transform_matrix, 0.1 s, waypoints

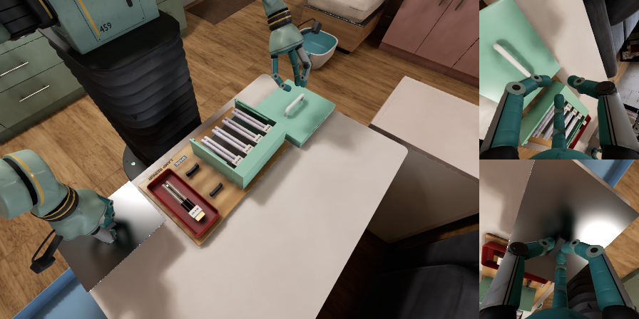R 489 -380 99, 0 0 -100, -100 2 0, 7, tips 0 -15 145, 6 7 142, -6 7 143. L 585 217 176, 60 -16 -79, 79 -5 61, 32, tips 0 24 147, 20 -12 147, -21 -12 147. Base. Camera 805 -278 610, -34 39 -86, 76 65 -1
right matrix: -0.021 -1.000 0.001 0.489 -1.000 0.021 0.001 -0.380 -0.001 -0.001 -1.000 0.099; gripper: 0.007; thumb: 0.000 -0.015 0.145; index: 0.006 0.007 0.142; middle: -0.006 0.007 0.143
left matrix: 0.134 0.791 0.597 0.585 0.986 -0.048 -0.157 0.217 -0.095 0.610 -0.787 0.176; gripper: 0.032; thumb: 0.000 0.024 0.147; index: 0.020 -0.012 0.147; middle: -0.021 -0.012 0.147
base: 0.000 0.000 0.000

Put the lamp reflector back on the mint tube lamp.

right matrix: -0.021 -1.000 0.002 0.499 -1.000 0.021 0.001 -0.323 -0.001 -0.002 -1.000 0.114; gripper: 0.000; thumb: 0.000 0.001 0.137; index: -0.006 -0.005 0.132; middle: 0.006 -0.005 0.132
left matrix: 0.143 0.792 0.594 0.585 0.986 -0.062 -0.156 0.217 -0.086 0.608 -0.789 0.176; gripper: 0.031; thumb: 0.000 0.023 0.147
